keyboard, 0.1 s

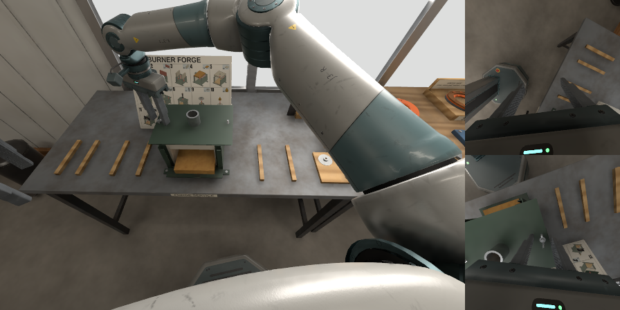R -254 434 483, 0 100 0, -89 0 45, 47. L -471 362 199, 0 100 0, -52 0 85, 96. Base. Camera 1348, 0 80 60, 100 0 0

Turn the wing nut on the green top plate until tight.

R> x40
